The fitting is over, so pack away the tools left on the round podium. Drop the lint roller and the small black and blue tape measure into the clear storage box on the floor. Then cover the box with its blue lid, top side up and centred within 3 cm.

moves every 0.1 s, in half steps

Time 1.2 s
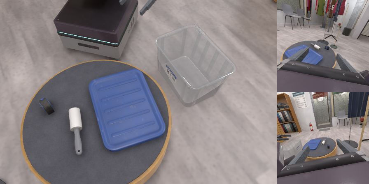C558 R326645494555518418418493443110e332586548 L489667464439528426424504564110e526584515

hold
R500504500 L500504500
R500516500e500516500 L500516500e500516500
R500530500e502532500 L500532498e498532500
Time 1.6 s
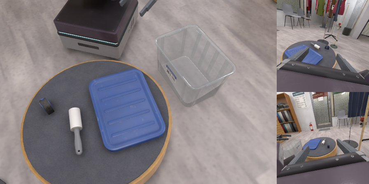C558 R326648494555518418418493443110e332588548 L489669464439528426424504564110e527586515

R500542498e500544500 L500544498e500544500
R500552498e496548499 L500552500e508552500
R500552500e496548501 L500550500e508550500
R500542500e500542500 L500542500e500542500
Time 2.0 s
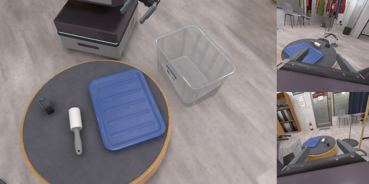C558 R326658494555518418418493443110e331598548 L489680464439528426424504564110e528596515

R500540500e502540500 L500540500e498540500
R500540500e500540500 L500542500e498540500
R500542500e500542500 L500542500e500542500
R500540500e500542500 L500540500e500540500
